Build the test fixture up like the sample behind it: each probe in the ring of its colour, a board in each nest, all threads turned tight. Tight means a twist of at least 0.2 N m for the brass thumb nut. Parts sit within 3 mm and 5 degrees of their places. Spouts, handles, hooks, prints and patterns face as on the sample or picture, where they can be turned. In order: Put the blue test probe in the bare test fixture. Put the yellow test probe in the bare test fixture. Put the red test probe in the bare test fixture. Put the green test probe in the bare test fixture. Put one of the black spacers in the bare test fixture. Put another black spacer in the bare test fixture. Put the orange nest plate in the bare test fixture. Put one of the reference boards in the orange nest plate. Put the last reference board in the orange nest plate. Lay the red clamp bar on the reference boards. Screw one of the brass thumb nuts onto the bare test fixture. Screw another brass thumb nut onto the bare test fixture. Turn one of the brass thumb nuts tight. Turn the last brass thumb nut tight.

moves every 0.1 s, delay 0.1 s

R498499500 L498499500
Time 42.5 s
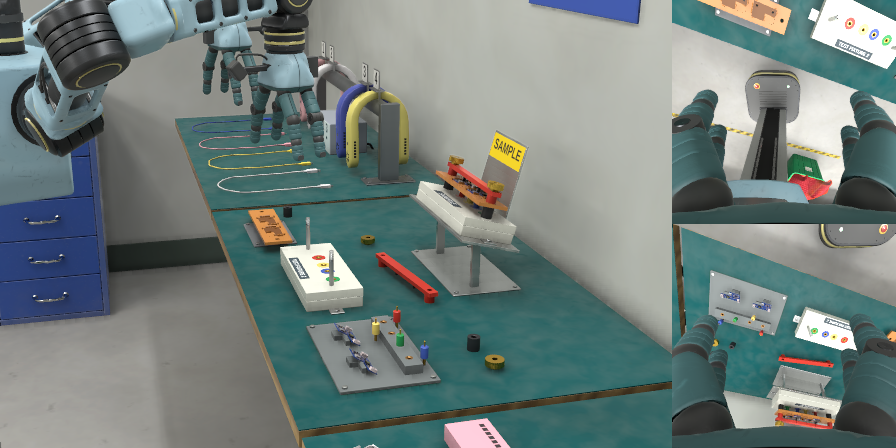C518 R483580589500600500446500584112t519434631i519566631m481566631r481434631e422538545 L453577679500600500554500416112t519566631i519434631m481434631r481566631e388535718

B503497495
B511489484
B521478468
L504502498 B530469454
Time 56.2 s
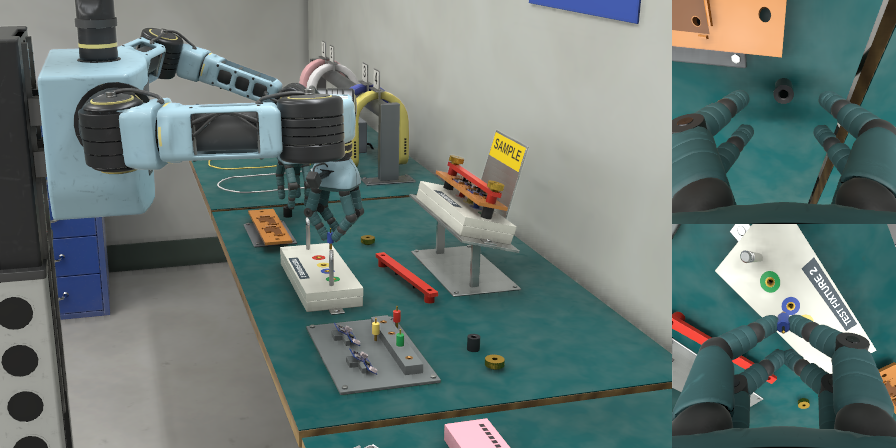C518 R500635642499600499411500545005t519489630i519510630m481505630r481495630e492571567 L478649749500600500468500595060t519538631i519462631m481462631r481538631e406569753

R497520503
hold
hold
hold
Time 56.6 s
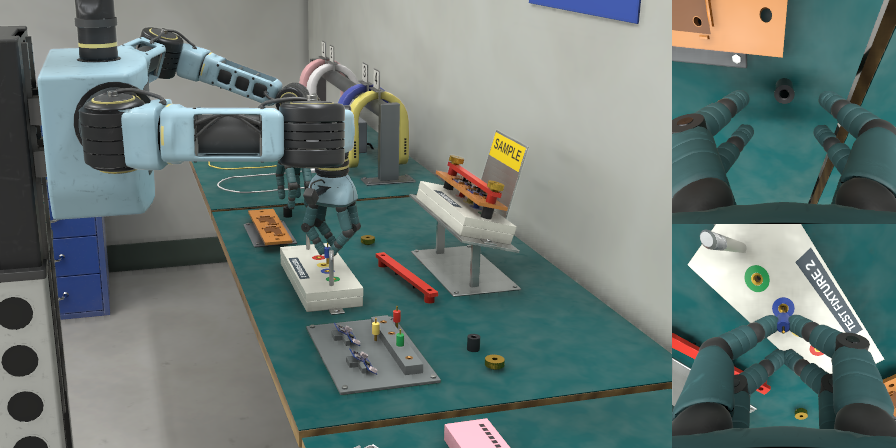C518 R500641643500600500411500545005t519489630i519510630m481505630r481495630e492572568 L478649748500600500468500595060t519538631i519462631m481462631r481538631e406569753

hold
hold
hold
Rt500521489i500465476
R500499498
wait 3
R499502499
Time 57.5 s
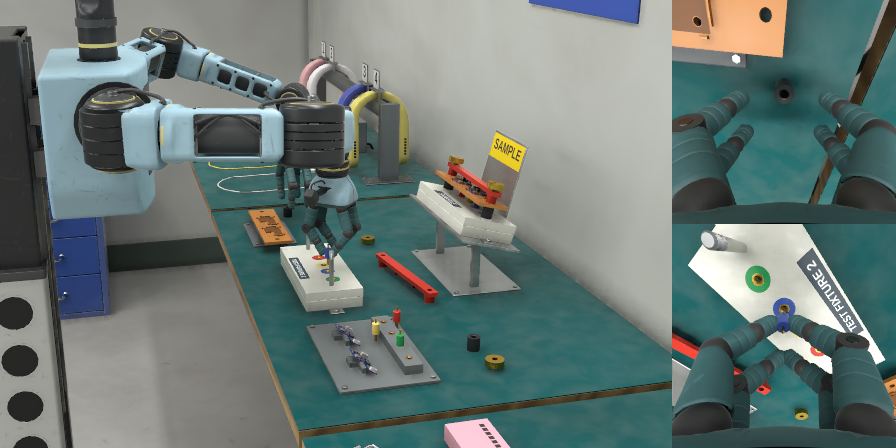C518 R500641643500600500411500545005t519489630i519510630m481505630r481495630e492572568 L478649749500600500468500595060t519538631i519462631m481462631r481538631e406569753

R498505499
R498507499
R499507499
R499507499
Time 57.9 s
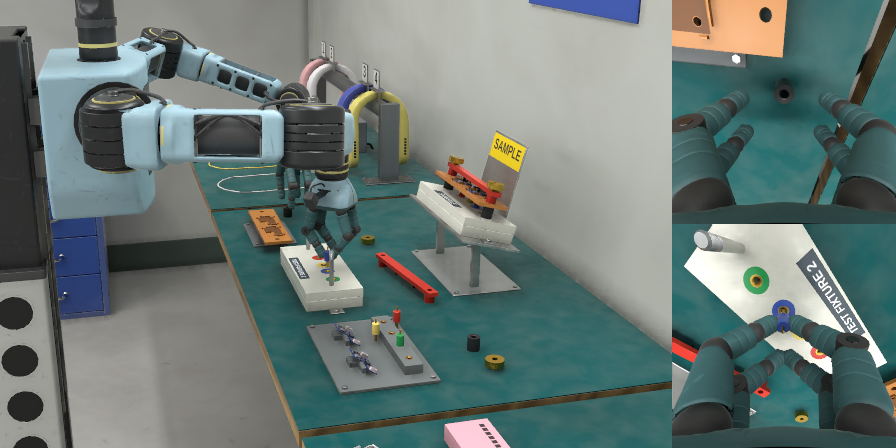C518 R500642643500600500411500545005t519489630i519510630m481505630r481495630e492573568 L478649749500600500468500595060t519538631i519462631m481462631r481538631e406569753

R499507499
R499509499
R499510499
R499511499
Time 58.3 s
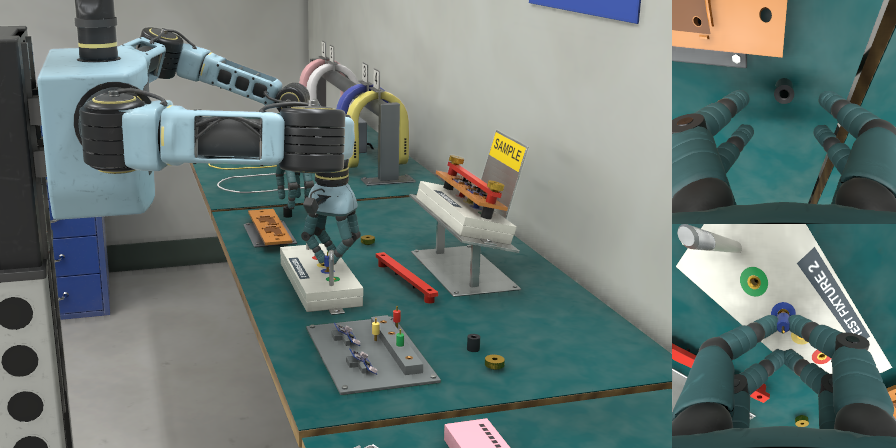C518 R500645643500600500411500545005t519489630i519510630m481505630r481495630e492575568 L478649749500600500468500595060t519538631i519462631m481462631r481538631e406569753

R499513498
R499513498
R500512499
hold
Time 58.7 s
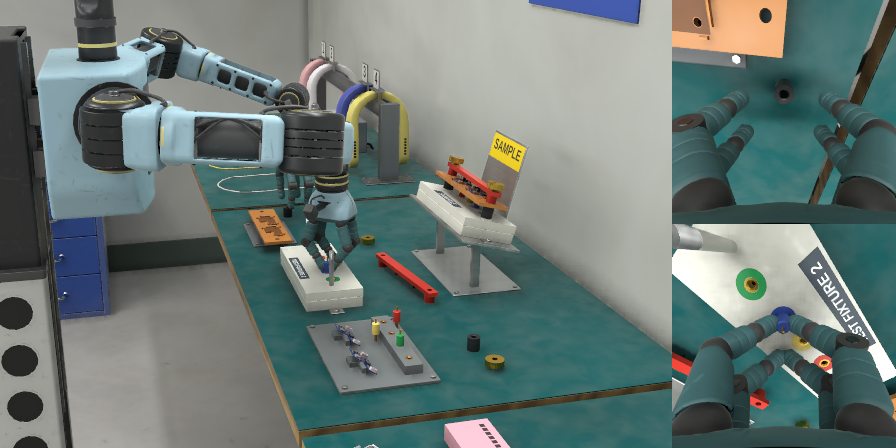C518 R500647643500600500411500545005t519489630i519510630m481505630r481495630e492576569 L478649748500600500468500595060t519538631i519462631m481462631r481538631e406569753

Rt500522488i500467478
R500505499
R500501499
R499500499
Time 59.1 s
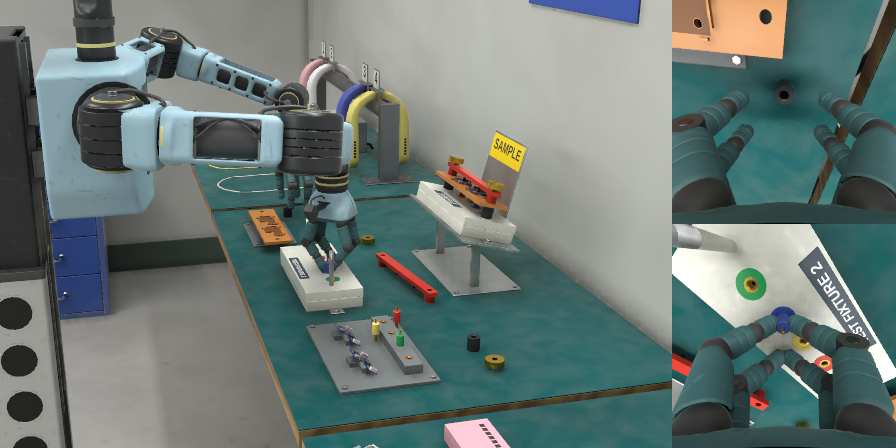C518 R500647643499600499411500545005t519489629i519510630m481505630r481495630e492576569 L478649748500600500468500595060t519538631i519462631m481462631r481538631e406569753

hold
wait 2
Rt500512495i500481491m500483490r500517490
R499500499t500501500i500501500m500499500r500499500
R500499499t500498500i500502500m500502500r500498500
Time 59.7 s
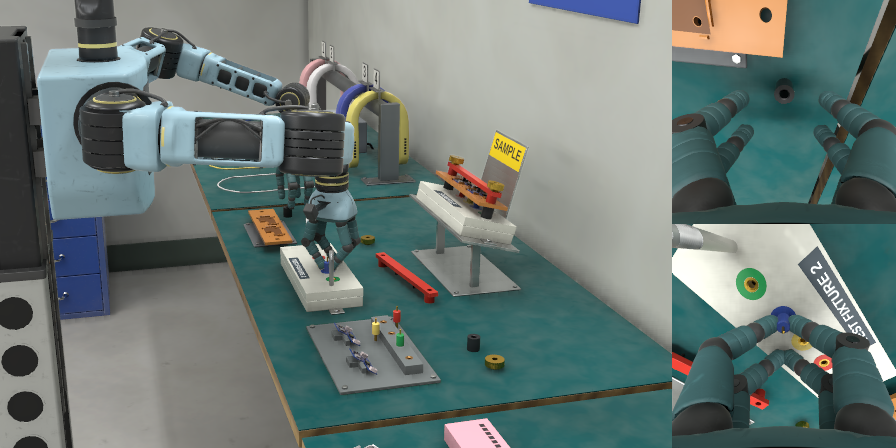C518 R500647643500600500411500545006t519489630i519510630m481505630r481495630e492576569 L478649749500600500468500595060t519538631i519462631m481462631r481538631e406569753

R500497499t500496500i500504500m500504500r500496500
R499487498501499500500t500489500i500510500m500514500r500487500
R499474497500496499500t500484501i500516500m500518501r500483501
R501461489500490499500t500490501i500512501m500516501r500485501
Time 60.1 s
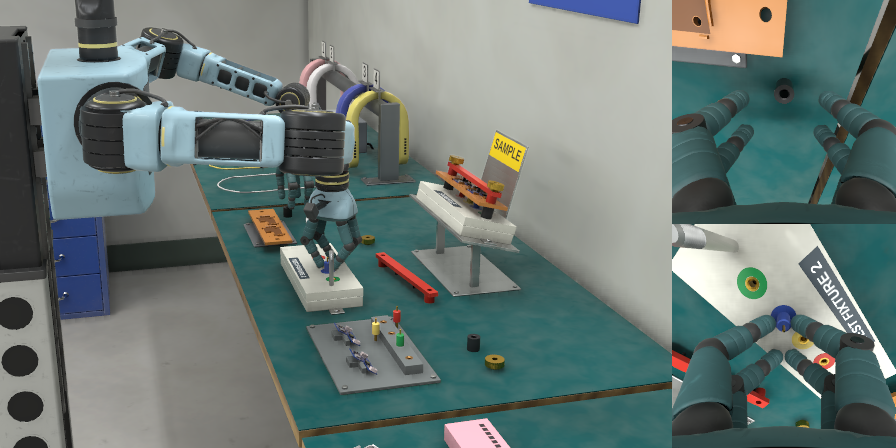C518 R500645643500600500410500544021t519481630i519518631m481513630r481486630e492574568 L478649749500600500468500595060t519538631i519462631m481462631r481538631e406569753

R504454479500483500500i500506500
R507457465500478500500r500495500
R510464453500476500500
R513473444500475500500
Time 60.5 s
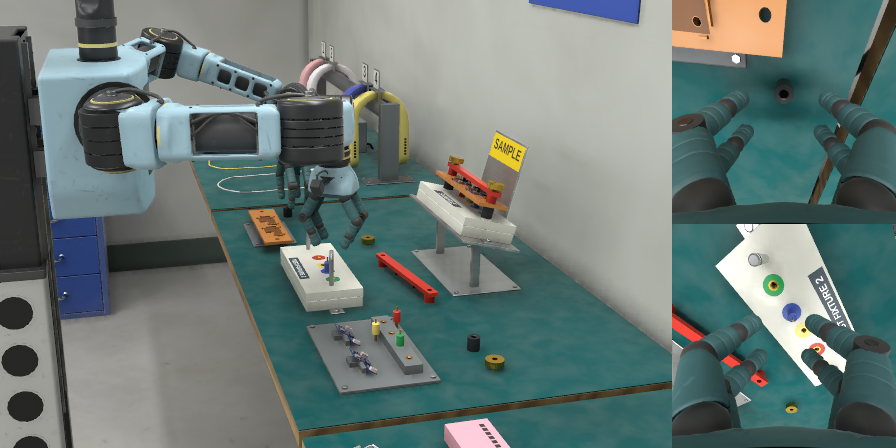C518 R501632636500600500404500527037t519473631i519526631m481526631r481474631e491568558 L478649749500600500468500595060t519538631i519462631m481462631r481538631e406569753

R514481439499474500500
R515488437499473500500
R514493435499473500500
R515499435499474500500
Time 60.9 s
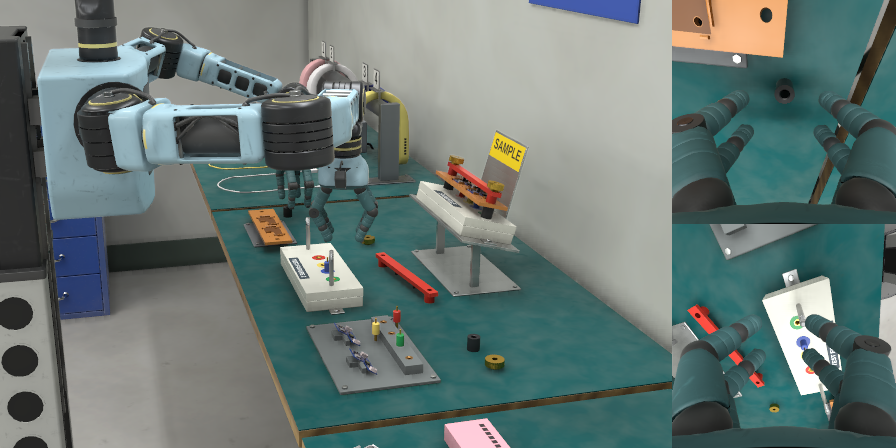C518 R506626617501600501400501499037t519473631i519526631m481526631r481474631e486567541 L478649748500600500468500595060t519538631i519462631m481462631r481538631e406569753

R515504435499474500500
R514513437499474500500e472504459
R513522441499474500500
R510532451499475500500
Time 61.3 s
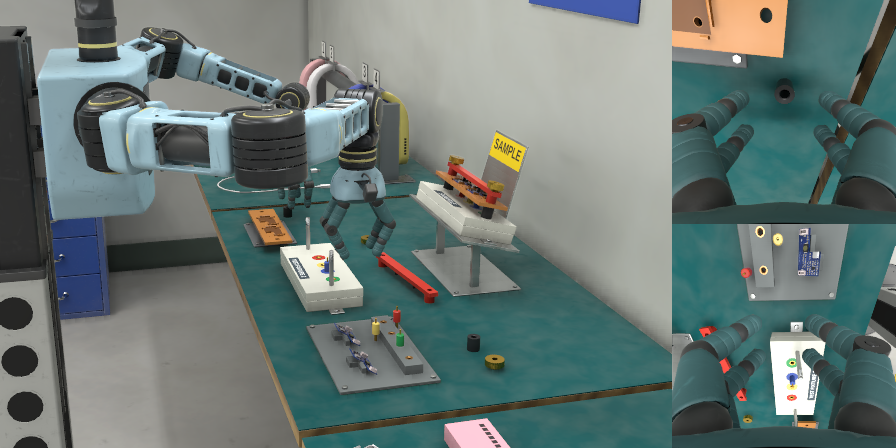C518 R511628597500600500404501470037t519473631i519526631m481526631r481473631e477569526 L478649748500600500468500595060t519538631i519462631m481462631r481538631e406569753

R508539463499477500500
R505539476500482500500
R502533487500487499500
R500522494500492499500
